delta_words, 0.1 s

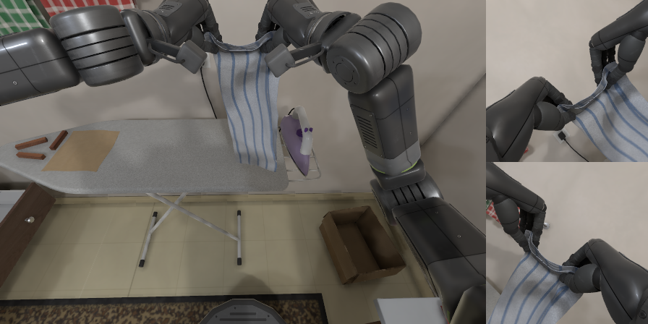R 41 164 442, -30 70 65, -30 -71 63, 0, tips 16 43 124, 22 53 127, 3 48 126, -12 47 122, -27 49 109. L -57 164 444, 30 71 64, -30 70 -64, 0, tips 17 -42 125, 23 -53 127, 4 -45 124, -12 -42 120, -27 -48 110. Base. Head 0 49. Camera 1479, 0 75 66, 100 0 0

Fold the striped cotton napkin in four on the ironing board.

R right 1 up 1 near 12 tipaway 0t505537477i496474487m502488493r500500500l500500500 L left 2 near 12 tipaway 0t503460476i495527486m502509495r500500500l500499500 B500500500 E501500
